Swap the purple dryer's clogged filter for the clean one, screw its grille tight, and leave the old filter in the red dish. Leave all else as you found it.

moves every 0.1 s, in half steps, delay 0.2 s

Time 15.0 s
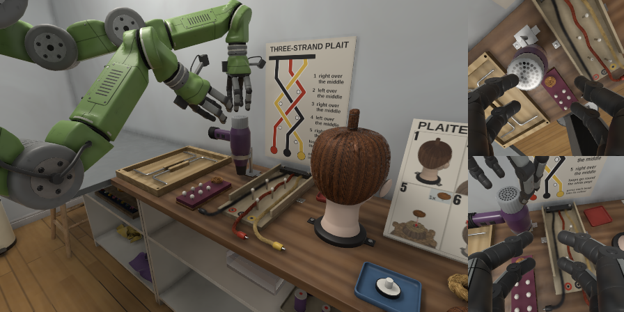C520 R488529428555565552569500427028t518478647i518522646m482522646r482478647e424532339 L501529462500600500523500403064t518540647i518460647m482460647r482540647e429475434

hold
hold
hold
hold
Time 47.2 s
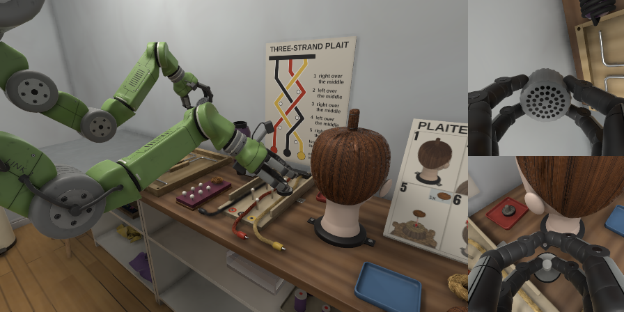C520 R527563401580560504505500400000t518493646i518506645m482513647r482489647e431542341 L465536510548574547433565465038t519527645i518472646m482472646r482527646e392537439

R473428585500484504500 Li504539482m504539482r504462482
R474426587500480504500 Li504539482m504539482r504462482
R474428587499480503500 Li504539483m504539483r504462482
R472430588499478503500 Li504539483m504539483r504462482
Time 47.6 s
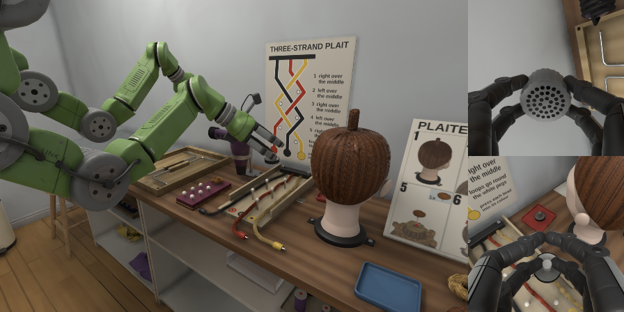C520 R522549420578561511515500401000t518493646i518506645m482513647r482489647e436537352 L465536510548574547433565465038t519527645i518472646m482472646r482527646e392537439

R469438590500478504500 Li504539482m504539482r504462482
R465446592500478504500 Li504539482m504539482r504462482
R463458596502478503500 Li504539482m504539482r504462482
R458472596501478502500 Li504539483m504539482r504462482
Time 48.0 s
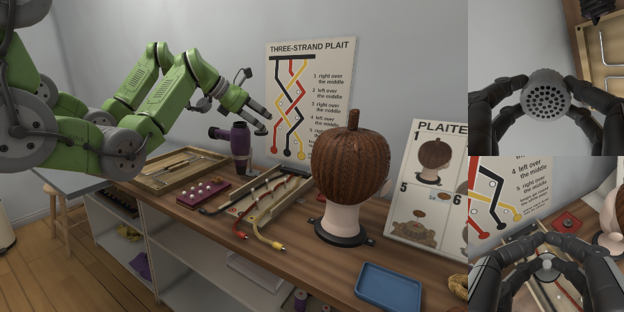C520 R516535440574563523530499405000t518493646i518506645m482513647r482489647e440530365 L465536511548574547433565465038t519527645i518472646m482472646r482527646e392537439

R456488593501478502500 Li504539483m504539482r504462482
R458500585500480500500 Li504539482m504539482r504462482
R464506572500484500500 Li504539482m504539482r504462482
R474508549502490499500 Li504539482m504539482r504462482
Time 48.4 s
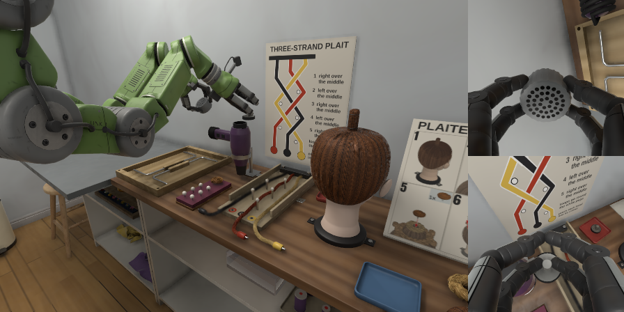C520 R508531460569564533544500410000t518493646i518506645m482513647r482489647e440525376 L465536511548574547433565465038t519527645i518472646m482472646r482527646e392537439

R485506528503494501500 Li504539483m504539482r504462482
R492504510 Li504539483m504539482r504462482
Li504539482m504539482r504462482
R500500496500498500500 Li504539482m504539482r504462482
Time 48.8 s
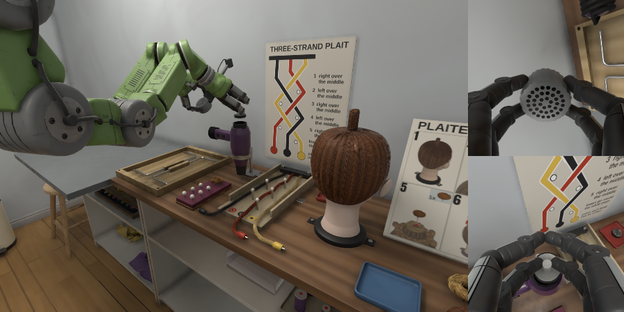C520 R503532470567564538549500413000t518493646i518506645m482513647r482489647e439523379 L465536511548574547433565465038t519527645i518472646m482472646r482527646e392537439

Li504539482m504539482r504462482
Li504539483m504539482r504462482
Li504539483m504539482r504462482
Li504539482m504539482r504462482
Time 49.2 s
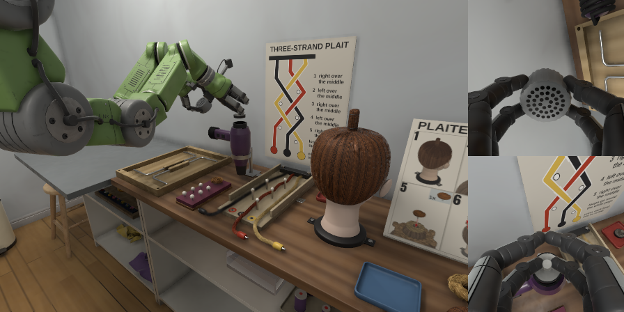C520 R503532470566564538550500413000t518493646i518506645m482513647r482489647e439524379 L465536511548574547433565465038t519527645i518472646m482472646r482527646e392537439

Li504539482m504539482r504462482
R500500496 Li504539482m504539482r504462482
Li504539483m504539482r504462482
R501498497 Li504539483m504539482r504462482
Li504539482m504539482r504462482
Li504539482m504539482r504462482
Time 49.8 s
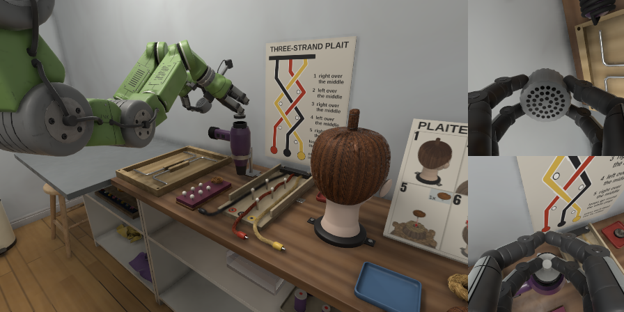C520 R503532470566564538550500413000t518493646i518506645m482513647r482489647e439524379 L465536511548574547433565465038t519527645i518472646m482472646r482527646e392537439

Li504539482m504539482r504462482
R501502497 Li504539483m504539482r504462482
R501506497 Li504539483m504539482r504462482
R499512498 Li504539482m504539482r504462482
R499516498 Li504539482m504539482r504462482
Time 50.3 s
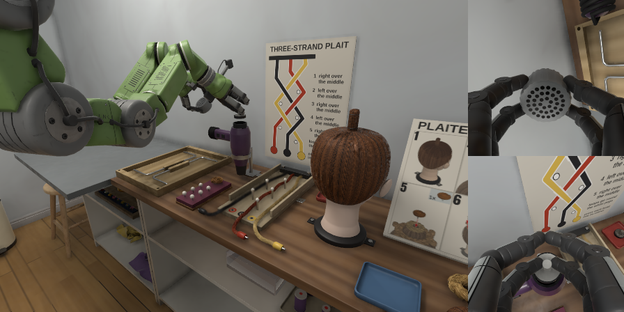C520 R503533470566564538550500413000t518493646i518506645m482513647r482489647e440524379 L465536511548574547433565465038t519527645i518472646m482472646r482527646e392537439

R499520498 Li504539482m504539482r504462482
R501518497 Li504539483m504539482r504462482
R499516498 Li504539483m504539482r504462482
R498514497 Li504539482m504539482r504462482
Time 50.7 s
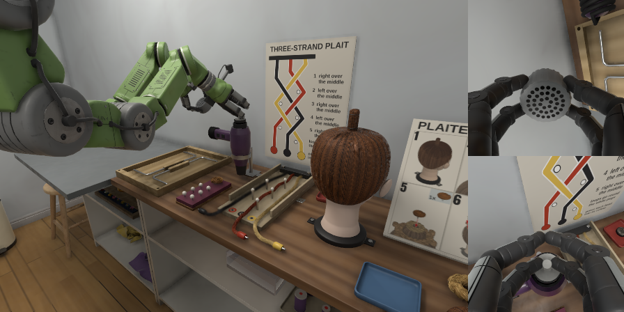C520 R503537470566564538550500413000t518493646i518506645m482513647r482489647e439525378 L465536511548574547433565465038t519527645i518472646m482472646r482527646e392537439

R498512497 Li504539482m504539482r504462482
R501508497 Li504539482m504539482r504462482
Li504539483m504539482r504462482
Li504539483m504539482r504462482
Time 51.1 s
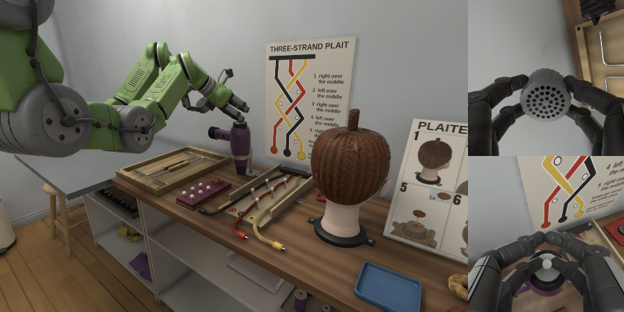C520 R503540470566564538550500413000t518493646i518506645m482513647r482489647e439526377 L465536511548574547433565465038t519527645i518472646m482472646r482527646e392537439

Li504539482m504539482r504462482
Li504539482m504539482r504462482
Li504539482m504539482r504462482
Rt500499500i500500499m500496498r500505498 Li504539483m504539482r504462482
Rt500494501i500507501m500501499r500498499 Li504539483m504539482r504462482
R498500497500498500500t500488501i500513501m500507500r500491500 L495500508498500501500i504539482m504539482r504462482
Rt500488501i500514501m500508500r500490500 L489500521498500504500i504539482m504539482r504462482
R499498498 L486500534493500507500i504539482m504539482r504462482
Rt500499500i500502500m500501500r500498500 L487498543487500513500i504539483m504539482r504462482
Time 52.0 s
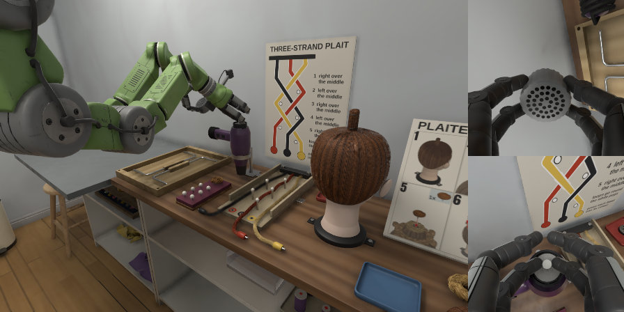C520 R503540470566564539551500414014t518484647i518514646m482516647r482485647e439527377 L464536512548575546432565465038t519527645i518472646m482472646r482527646e392536440

R499496498t500496500i500504500m500506500r500494500 L500496531481500519500i504539483m504539482r504462482
R501490497t500492500i500508500m500508500r500488500 L518490503479500523500i504539482m504539482r504462482
R497478488r500487500 L538486467477500524500i504539482m504539482r504462482
R491470475502498499500t500496500r500492500 L554482439476500526500i504539482m504539482r504462482
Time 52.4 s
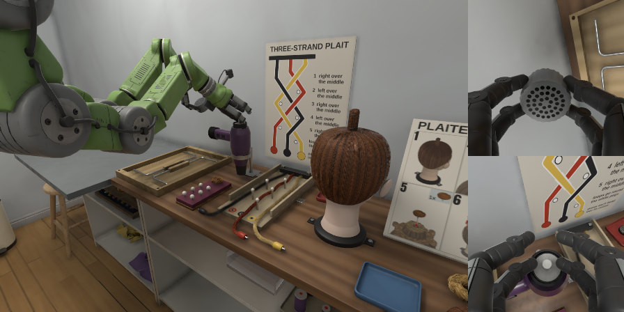C520 R503540470566564539551500414027t518478647i518521646m482522647r482479646e439526377 L463537519539584537426553458038t519527645i518472646m482472646r482527646e398526449

R479468452502494499500r500499500 L561484420477500524500i504539482m504539482r504462482
R472470428500490500500r500502500 L566484412479500523500i504539482m504539482r504462482
R469474408500486500500r500503500 L566486410481500519500i504539482m504539482r504462482
R469480397501484502500e481530416 L564488409483500518500i504539482m504539482r504462482
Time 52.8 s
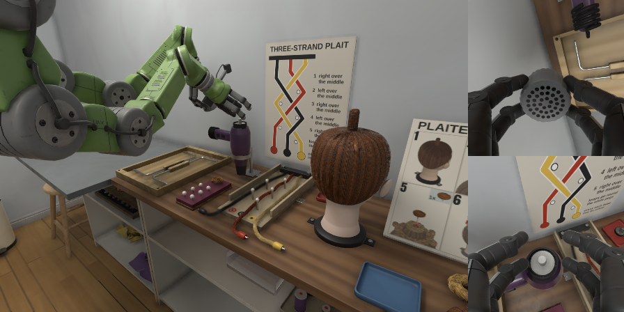C520 R500534464565564541553500415040t518472647i518528646m482528647r482470647e437528370 L474534506524595522419532451038t519527645i518472646m482472646r482527646e411513448

R469486397498480501500e481530413 L562494410483500518500i504539482m504539482r504462482
R472490405498478501500 L564494413484500517500i504539482m504539482r504462482
R478494427498482501500 L560498418485500514500i504539482m504539482r504462482
R484496451498486501500 L554500424487500510500t498473489i504539482m504539482r504462482
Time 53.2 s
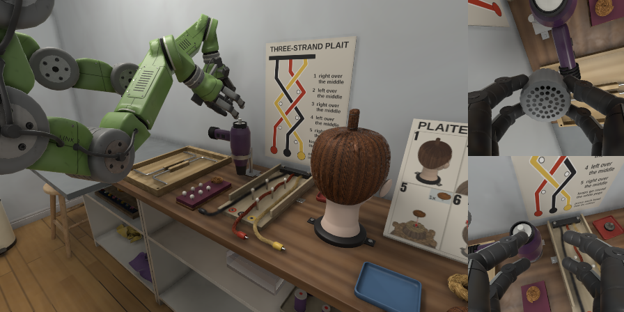C520 R493530444559564550564500423040t518472647i518528646m482528647r482472647e432534351 L487533487510599510416514448038t519527645i518472646m482472646r482527646e423501443

R490498476500492500500 L544504435489500509500i504539482m504539482r504462482
R495498491 L535508450491500505500i504539483m504539482r504462482
L522516467495500503500i504539483m504539482r504462482
L510522482i504539482m504539482r504462482
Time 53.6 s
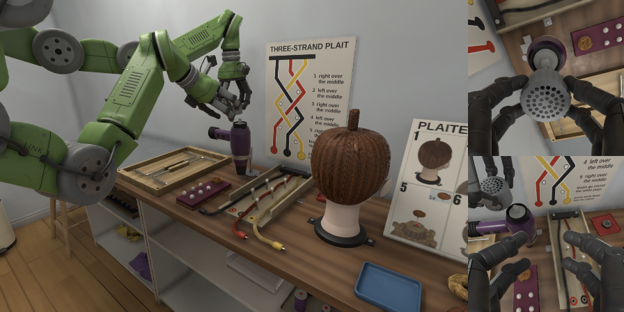C520 R490530435554564555571501429040t518472647i518528646m482528647r482472647e430535344 L498534472500600502415501447038t519527645i518472646m482472646r482527646e431489438

R496500500 L501520494499500498500i504539482m504539482r504462482
L497514499i504539482m504539482r504462482
L497506499i504539483m504539482r504462482
Li504539483m504539482r504462482
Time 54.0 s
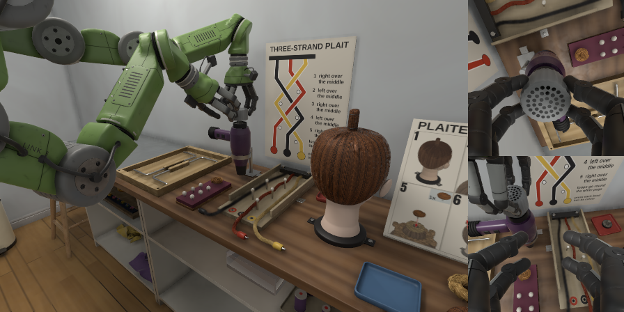C520 R490530435554564554571501429040t518472647i518528646m482528647r482472647e430535344 L501538469499600500415499447038t519527645i518472646m482472646r482527646e431488437

Li504539482m504539482r504462482
Li504539482m504539482r504462482
L494498499i504539482m504539482r504462482
Li504539483m504539482r504462482
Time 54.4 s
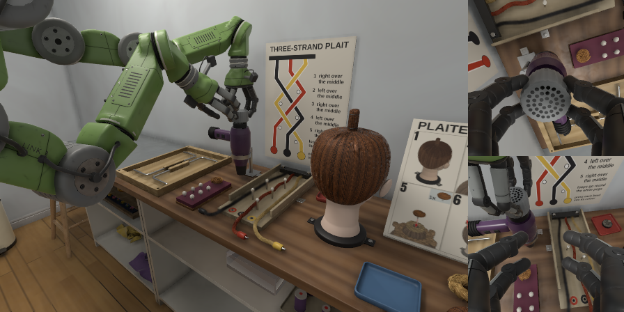C520 R490530435554564554571501429040t518472647i518528646m482528647r482472647e430535344 L501539469500600500415500447038t519527645i518472646m482472646r482527646e431488437

R497498499 Li504539483m504539482r504462482
R496498500 Li504539482m504539482r504462482
Li504539482m504539482r504462482
Li504539482m504539482r504462482
Li504539483m504539482r504462482
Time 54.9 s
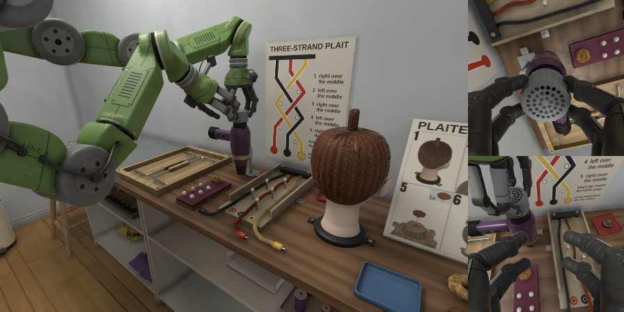C520 R490530435554564554571501429040t518472647i518528646m482528647r482472647e430535344 L501539469500600500415500447038t519527645i518472646m482472646r482527646e431489437

Li504539483m504539482r504462482
Li504539482m504539482r504462482
L494502499i504539482m504539482r504462482
L494508499i504539482m504539482r504462482
L494514499i504539482m504539482r504462482
L494516499i504539482m504539482r504462482
L494514499i504539482m504539482r504462482
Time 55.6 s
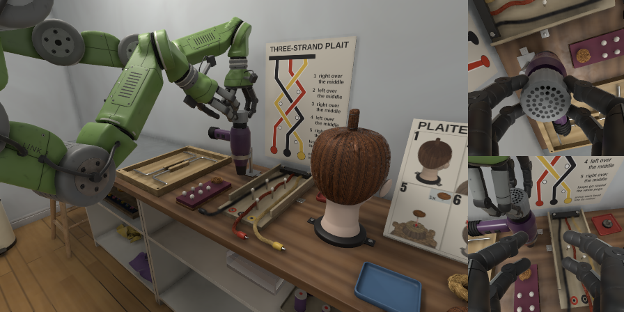C520 R490530435554564554571501429040t518472647i518528646m482528647r482472647e430535344 L501540469500600500415500447038t519527645i518472646m482472646r482527646e431490437

L496508498500514500500i504539482m504539482r504462482
L496504498500554500500i504539482m504539482r504462482
L496500498500594500500i504539483m504539482r504462482
L496500498500612500500i504539483m504539482r504462482
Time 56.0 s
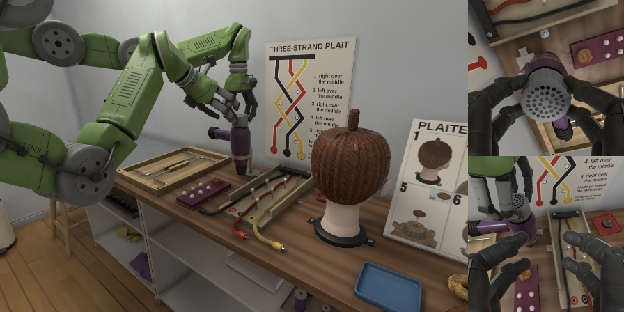C520 R490530435554564554571501429040t518472647i518528646m482528647r482472647e430535344 L501543469500600500411500454038t519527645i518472646m482472646r482527646e431491437

L496500498500616500500i504539482m504539482r504462482
L496500498500616500500i504539483m504539482r504462482
L496500498501616502500i504539483m504539482r504462482
L496500498501616502500i504539483m504539482r504462482
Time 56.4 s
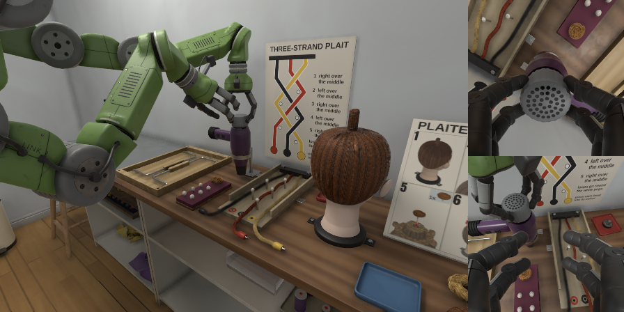C520 R490530435554564554571500429040t518472647i518528646m482528647r482472647e430535344 L501543469500600500405500532038t519527645i518472646m482472646r482527646e431490437

L496500498500616500500i504539482m504539482r504462482
L496500498500614500500i504539483m504539482r504462482
L496500498500614500500i504539483m504539482r504462482
L495500496500616500500i504539483m504539482r504462482
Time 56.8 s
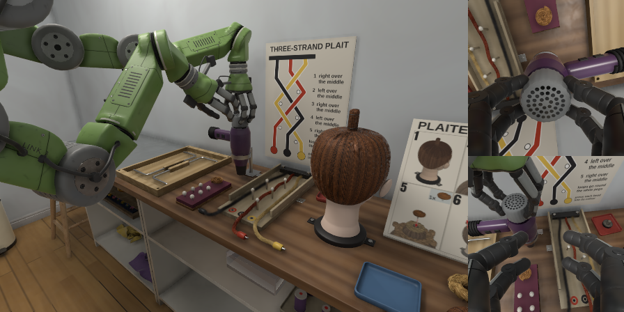C520 R490530435554564554571500429040t518472647i518528646m482528647r482472647e430535344 L501543469500600500460500592038t519527645i518472646m482472646r482527646e430489437

L495500496502616499500i504539482m504539482r504462482
L495500496502616499500i504539483m504539482r504462482
L495500496500614500500i504539483m504539482r504462482
L496500498500614500500i504539483m504539482r504462482
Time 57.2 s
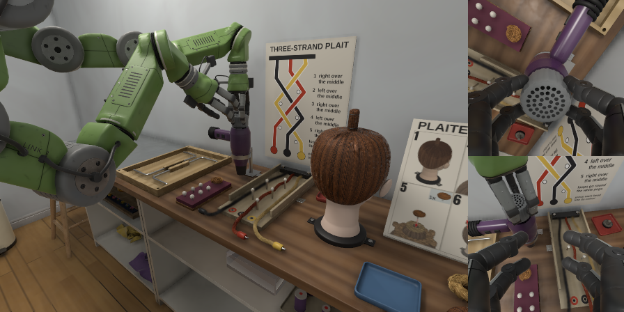C520 R490530435554564554571501429040t518472647i518528646m482528647r482472647e430535344 L501543469500600500541500591038t519527645i518472646m482472646r482527646e430487437

L496500498500616500500i504539483m504539482r504461482
L495500496502616499500i504539482m504539482r504462482
L493500497502614499500i504539483m504539482r504462482
L493500497500614500500i504539483m504539482r504462482
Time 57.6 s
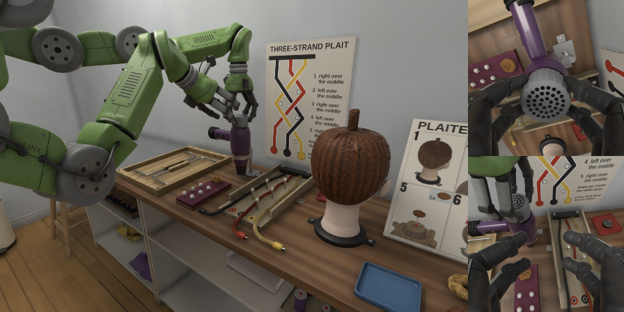C520 R490530435554564554571501429040t518472647i518528646m482528647r482472647e430535344 L501543469500600500595500531038t519527645i518472646m482472646r482527646e430483437

L494500499500616500500i504539483m504539482r504462482
L494500499499616498500i504539483m504539482r504462482
L494498499499616498500t499482494i503527491m503527491r503474491
L494500499500614500500t500496499i501507499m501507499r501493499
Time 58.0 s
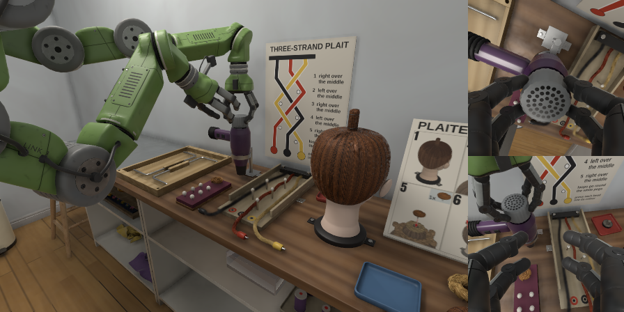C520 R490530435554564554571501429040t518472647i518528646m482528647r482472647e430535344 L501543469500600500587500450038t519527645i518472646m482472646r482527646e430479437

L494500499500614500500t500501500i500499500m500499500r500501500
L496500498500616500500t500501500i500499500m500499500r500501500
L496500498500602500500t499501500i500499500m500498500r500501500
L494498499500560500500t499502500i500499500m500498500r500502500
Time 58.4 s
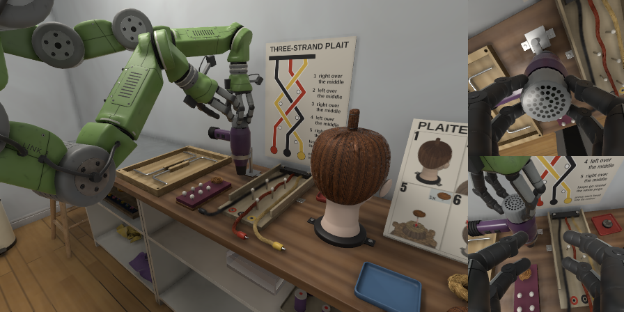C520 R490530435554564554571501429040t518472647i518528646m482528647r482472647e430535344 L501543469500600500522500402042t519529646i518470646m482471646r482529646e431473437

Lt499507500i500494500m500493500r500507500
Lt500510500i500491500m500491500r500509500
L497498499499486498500i500491500r500507500
L497498499499444498500t500503500i500496500m500497500
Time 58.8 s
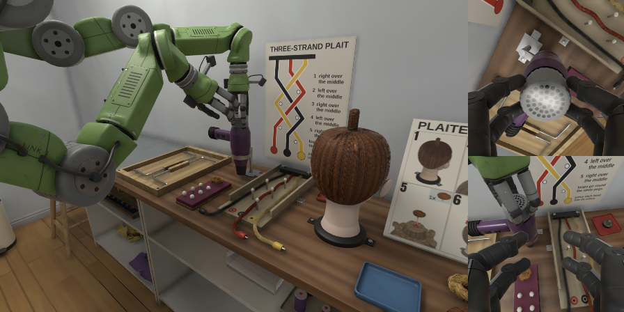C520 R490530435554564554571501429040t518472647i518528646m482528647r482472647e430535344 L501543469499600500485500401054t518535646i518465646m482465646r482535646e430473437

L496498498500406500500
L494498499500388500500i500501500
L496498498500384500500t500500501
L496500498500384500500
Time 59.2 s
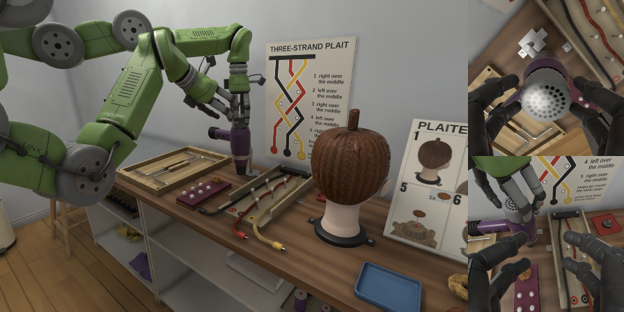C520 R490530435554564554571501429040t518472647i518528646m482528647r482472647e430535344 L501543469500600500530500405062t518539646i518461646m482461646r482538646e430478437

L496498498500386500500
L494500499500386500500
L496498500500384500500
L497498499500384500500
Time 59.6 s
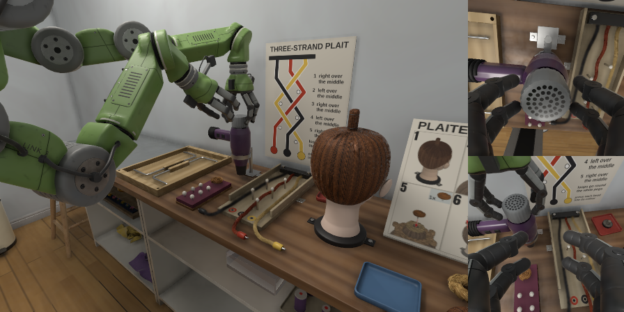C520 R490530435554564554571501429040t518472647i518528646m482528647r482472647e430535344 L501543469500600500595500468062t518539647i518461646m482461646r482538646e430484437

L497498499500386500500
L496500498500386500500
L496498498500386500500t500496499i500504500m500504500r500496500
L496498498500384500500t500495499i500505500m500505500r500495500
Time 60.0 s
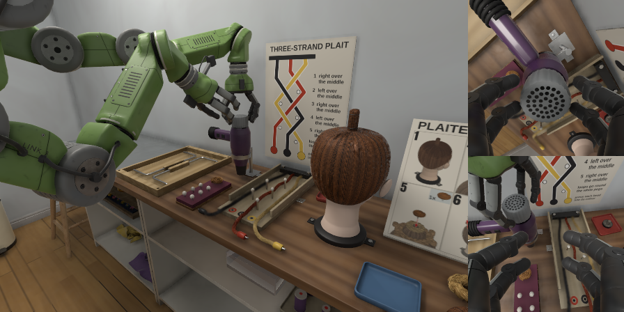C520 R490530435554564554571501429040t518472647i518528646m482528647r482472647e430535344 L501543469500600500592500539062t518539647i518461646m482461646r482538646e430487437

L496498498500384500500t500495500i500505500
L496498498500386500500t500496500i500505500m500505500r500495500
L496498498500398500500t500496500i500505500m500505500r500496500
L494498499500440500500t500496500i500505500m500505500r500496500
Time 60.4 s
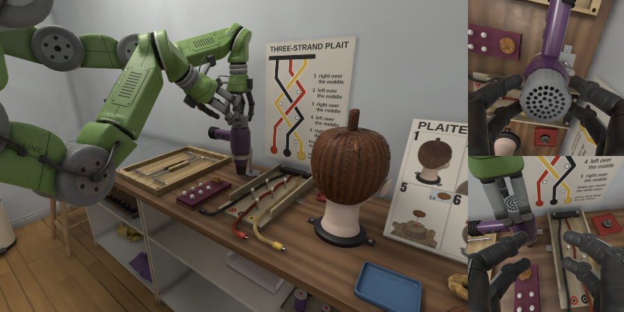C520 R490530435554564554571501429040t518472647i518528646m482528647r482472647e430535344 L501543469500600500532500595052t518534646i518466646m482466646r482534646e431490437

Lt500496500i500505500m500505500r500496500
L496498500500498500500t500501500i500500501m500504500r500501500
Lt500494499i500510498m500510498r500490498
Lt500482495i500527491m500526492r500474492
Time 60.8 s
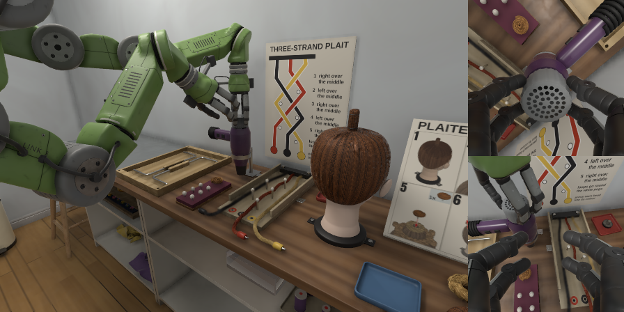C520 R490530435554564554571501429040t518472647i518528646m482528647r482472647e430535344 L501543469500600500496500600045t518530646i518469647m482470646r482530646e431490437

Lt500471490i500540482m500539483r500461484
Lt500471489i500541481m500540481r500460482
L493496500
hold
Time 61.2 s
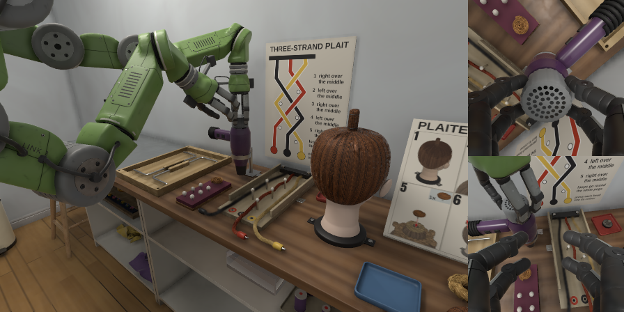C520 R490530435554564554571501429040t518472647i518528646m482528647r482472647e430535344 L501543469500600500496500600040t519528646i518472646m482472646r482528646e431490437

hold
L493496500
hold
hold
Re502498503 L493496500500528500500e502502503
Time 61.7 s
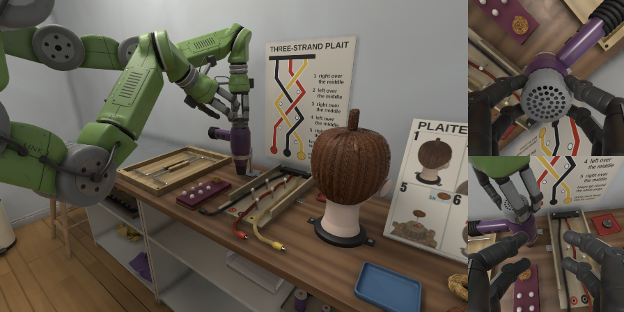C520 R490530435554564554571501429040t518472647i518528646m482528647r482472647e430535344 L501543469500600500496500600039t519527646i518472646m482473646r482527646e431490437

L493496500500574500500
L493496500500606500500
L493496500500616500500
L494496501500616500500
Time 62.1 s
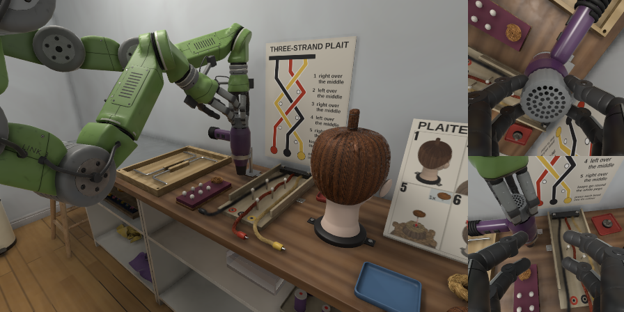C520 R490530435554564554571501429040t518472647i518528646m482528647r482472647e430535344 L501544469500600500539500592039t519527646i518472646m482473646r482527646e431491437

L492496503500616500500
L492496503500616500500
L494496501500616500500
L494496501500616500500
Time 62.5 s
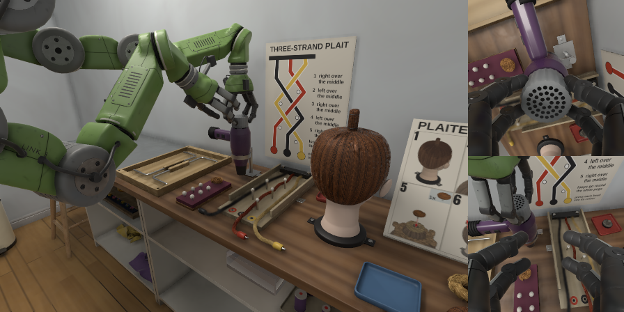C520 R490530435554564555571501429040t518472647i518528646m482528647r482472647e430535344 L501544469500600500594500533039t519527646i518472646m482473646r482527646e430489437

L494496501499618498500
L494496501500618500500
L494496501500618500500t499474490i501538483m501538483r501463484
L494496501500616500500t499487496i500520494m500519494r500481494
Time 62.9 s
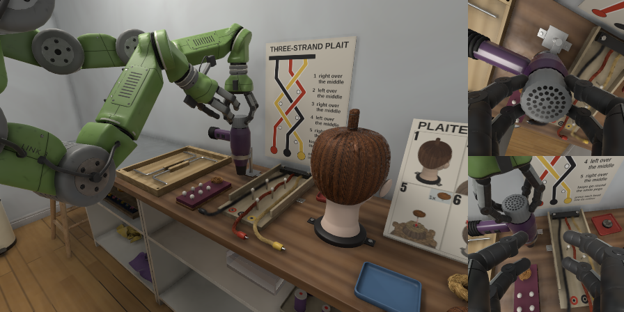C520 R490530435554564555571501429040t518472647i518528646m482528647r482472647e430535344 L501544469500600500588500453039t519527646i518472646m482473646r482528646e430485437

L494496501500616500500t500501500i500500501m500500501r500499500
L494496501500616500500i500499500m500499500r500501500
L496496500500616500500t500501500i500498500m500498500r500501500
L494498499499588498500t500501500m500498500
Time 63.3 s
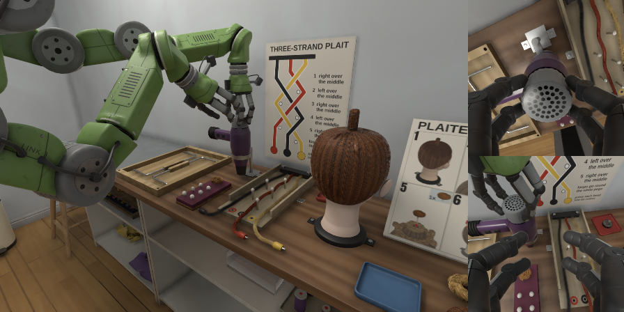C520 R490530435554564555571501429040t518472647i518528646m482528647r482472647e430535344 L501544469499600500524500403044t520530646i518471647m482472647r482530646e430480437

L494498499499542498500t500502500i500497500m500497500r500501500
Lt499508500i500492500m500491500r500507500
Lt499509500r500508500
L494498499500472500500t499506500r500506500
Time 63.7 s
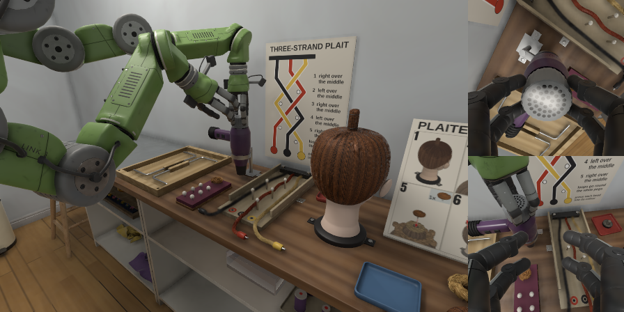C520 R490530435554564555571501429040t518472647i518528646m482528647r482472647e430535344 L501543469500600500485500401050t519533646i518467647m482468647r482533646e430478437

L496498498500426500500t500501500
L496500498500396500500
L496500498500386500500t500499500
L494498499500384500500
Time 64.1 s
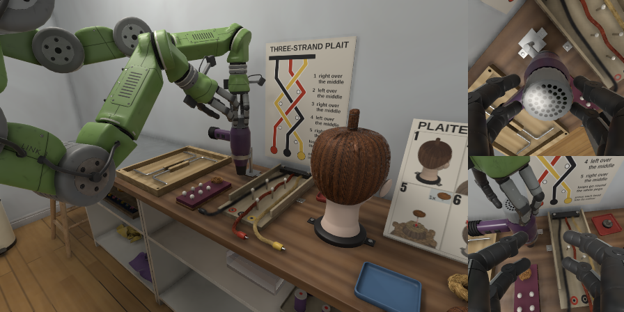C520 R490530435554564554571501429040t518472647i518528646m482528647r482472647e430535344 L501543469500600500528500404061t519539646i518462647m482462646r482538646e430481437

L494498499500384500500
L496498498500386500500
L496498498500386500500
L497498499500384500500
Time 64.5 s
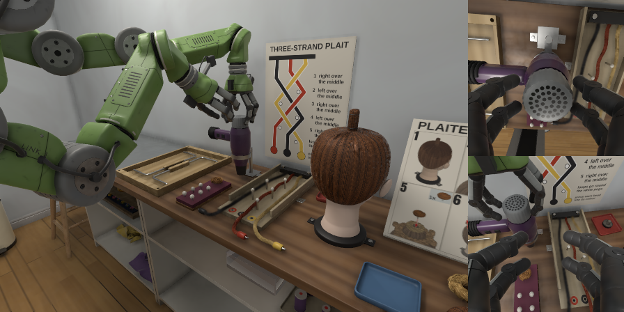C520 R490530435554564554571501429040t518472647i518528646m482528647r482472647e430535344 L501544469500600500594500466061t519538646i518462647m482462646r482538646e430486437

L497498499500384500500
L494498499500386500500
L494498499500386500500
L496500498500384500500
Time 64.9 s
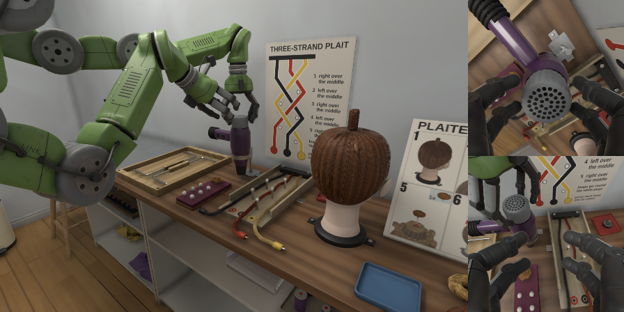C520 R490530435554564554571501429040t518472647i518528646m482528647r482472647e430535344 L501543469501600500593499538061t519538646i518462647m482462646r482538646e430490437

L497498499500384500500
L496500498498386501500
L496498498500384500500
L496496498500384500500
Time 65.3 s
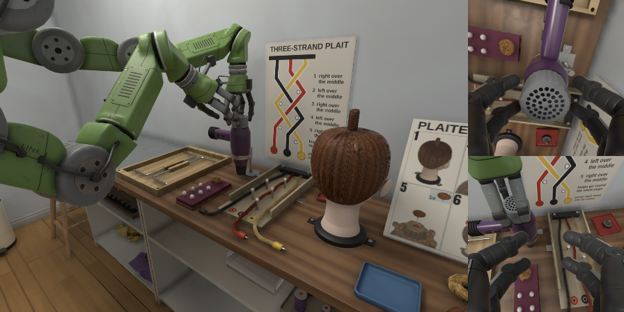C520 R490530435554564554571501429040t518472647i518528646m482528647r482472647e430535344 L501544469500600500534500594061t519538646i518462647m482462646r482538646e430491437

L494498499500386500500i500501500m500501500r500499500
L494498499500386500500t500495500i500505500m500505500r500495500
L496498498500384500500
L496498498500384500500t500495500i500505500m500505500r500495500
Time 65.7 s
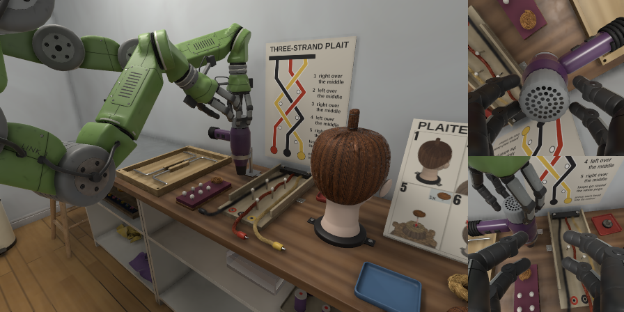C520 R490530435554564554571501429040t518472647i518528646m482528647r482472647e430535344 L500544469500600500454500589059t519537646i518463647m482463646r482537646e431492437

L497498499500386500500t500495500i500505500m500505500r500495500
L494500499500414500500t500495500i500505500m500505500r500495500
L494496499500458500500t500495500i500501500m500505500r500495500
L494498499t500495500i500499500m500500501r500495500
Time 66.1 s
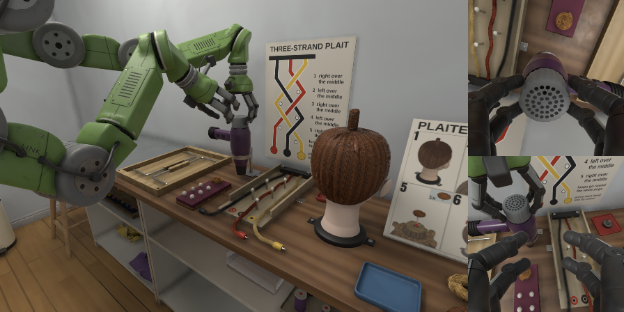C520 R490530435554564554571501429040t518472647i518528646m482528647r482472647e430535344 L501544469500600500405500532047t519531646i518468647m482468647r482531646e431491437

Lt500501500i500499500m500500499r500495500
Lt500494499i500511498m500511498r500491498
L497498499499530498500t500482494i500529491m500528491r500476492
L497498499500574500500t500472489i500541483m500541483r500462483
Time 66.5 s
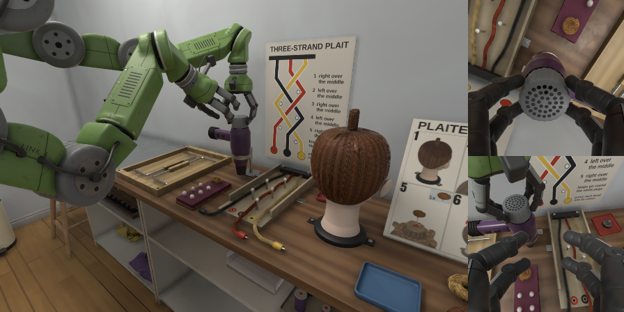C520 R490530435554564554571501429040t518472647i518528646m482528647r482472647e430535344 L500544469499600500404499527045t519529647i518468647m482468647r482528647e431491437

L494498499500604500500t500471488i500542481m500542481r500459480
L494498499502614499500t499472488
L494498499499616498500
L494498499500616500500t499473489
